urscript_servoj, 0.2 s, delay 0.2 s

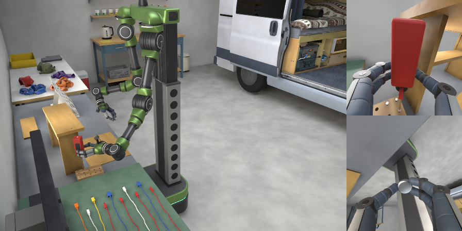R joints 25 -16 96 40 -100 117, 250 -220 72, -51 25 -82, -60 -79 13, 20, tips 0 -20 145, 12 18 145, -12 18 145. L joints 35 17 47 82 -98 -24, 607 312 176, 90 -42 -9, -43 -90 0, 35, tips 0 25 144, 12 -27 146, -12 -27 146. Torso joints 750. Base. Camera 786 1770 1045, -43 -79 -43, -88 48 -1
servoj([0.4381, -0.2763, 1.6742, 0.6989, -1.7451, 2.0414]) # right
rq_move(214) # right
set_thumb([0.000, -0.020, 0.145]) # right
set_index([0.012, 0.018, 0.145]) # right
set_middle([-0.012, 0.018, 0.145]) # right
servoj([0.6144, 0.2916, 0.8163, 1.4245, -1.7027, -0.4274]) # left
rq_move(185) # left
set_thumb([0.000, 0.025, 0.144]) # left
set_index([0.012, -0.027, 0.146]) # left
set_middle([-0.012, -0.027, 0.146]) # left
set_torso([0.750])
set_base([0.000, 0.000, 0.0000])

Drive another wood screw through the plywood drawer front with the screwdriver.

servoj([0.4364, -0.2749, 1.6731, 0.6990, -1.7446, 2.0433]) # right
rq_move(244) # right
set_thumb([0.000, 0.021, 0.120]) # right
set_index([0.012, -0.015, 0.127]) # right
set_middle([-0.012, -0.017, 0.125]) # right
servoj([0.6146, 0.3007, 0.7928, 1.4210, -1.6998, -0.4389]) # left
rq_move(215) # left
set_thumb([0.000, -0.015, 0.121]) # left
set_index([0.012, 0.010, 0.129]) # left
set_middle([-0.012, 0.011, 0.129]) # left
set_base([0.000, 0.000, 0.0002])
